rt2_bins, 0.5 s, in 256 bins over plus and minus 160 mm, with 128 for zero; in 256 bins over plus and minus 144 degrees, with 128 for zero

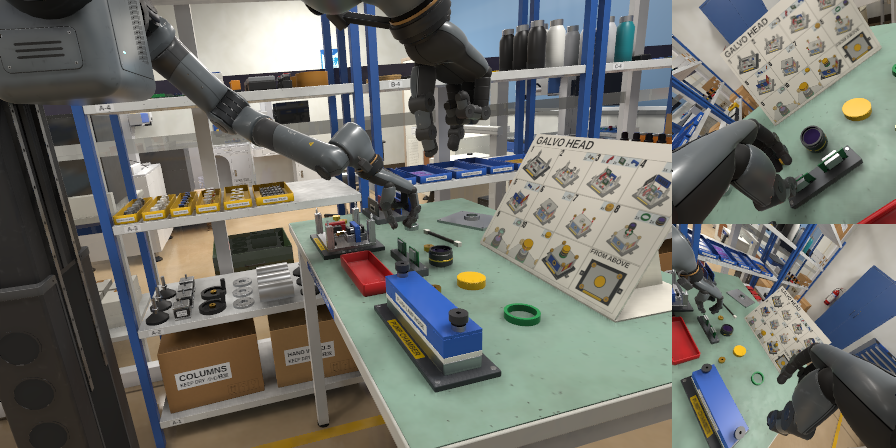R 537 -299 321, -1 -1 -100, 90 43 -1, 23, tips 17 19 124, 26 73 125, 6 44 75, -13 40 67. L 613 105 99, -1 -2 -100, -100 -4 1, 16, tips 17 -31 122, 25 -64 123, 6 -64 123, -13 -40 66. Base. Camera 302 -794 377, 17 95 -28, 98 -20 -8

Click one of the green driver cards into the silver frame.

0 128 128 128 128 128 128 195 128 128 128 128 128 128 128 128 128 128 128 128 129 128 127 128 128 128 186 128 128 128 128 128 128 128 128 128 128 128 127 128 128 128
